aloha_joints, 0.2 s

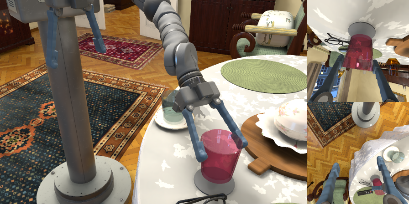R joints 94 36 -84 96 136 -121 94, 540 -156 1040, 0 0 -100, -15 99 0, 124. L joints 67 2 -75 37 43 -35 48, 866 16 870, 79 -21 -57, 26 97 0, 94. Camera 1151 -411 1271, -68 54 -50, 63 78 0
[1.175, 0.040, -1.301, 0.644, 0.749, -0.615, 0.834, 0.76, 1.648, 0.622, -1.475, 1.684, 2.370, -2.107, 1.637, 1.00]

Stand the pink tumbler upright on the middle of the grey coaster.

[1.171, 0.033, -1.303, 0.633, 0.734, -0.608, 0.839, 0.64, 1.647, 0.623, -1.474, 1.685, 2.369, -2.106, 1.637, 1.00]
